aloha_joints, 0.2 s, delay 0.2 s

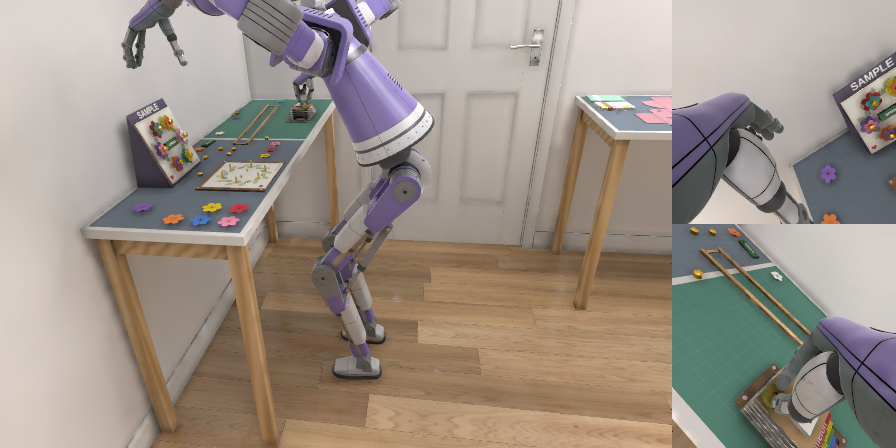R joints 89 122 -96 115 128 -26 -55, 269 -488 879, 0 0 -100, 95 30 0, 0, tips 13 37 124, 16 58 124, 7 44 67, -10 41 59. L joints 45 107 17 123 101 -78 37, 399 325 1179, 0 0 -100, -100 0 0, 96, tips 15 12 123, 21 -106 124, 4 -106 125, -13 -107 122. Torso joints 408. Base. Camera -210 1368 1346, 17 -86 -48, -98 -17 -5
[0.783, 1.863, 0.293, 2.149, 1.765, -1.364, 0.650, 1.00, 0.015, 0.012, 0.123, 0.021, -0.106, 0.124, 0.004, -0.106, 0.125, -0.013, -0.107, 0.122, 1.551, 2.137, -1.680, 2.016, 2.235, -0.455, -0.954, 0.00, 0.013, 0.037, 0.124, 0.016, 0.058, 0.124, 0.007, 0.044, 0.067, -0.010, 0.041, 0.059, 0.408, 0.000, 0.000, 0.000]

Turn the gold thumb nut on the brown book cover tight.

[0.783, 1.863, 0.293, 2.148, 1.765, -1.364, 0.649, 1.00, 0.015, 0.012, 0.123, 0.021, -0.106, 0.124, 0.004, -0.106, 0.125, -0.013, -0.107, 0.122, 1.775, 1.963, -1.708, 1.738, 2.329, -1.067, -1.597, 0.02, 0.015, 0.034, 0.124, 0.015, 0.060, 0.126, 0.007, 0.044, 0.070, -0.010, 0.040, 0.064, 0.408, 0.000, 0.000, 0.000]
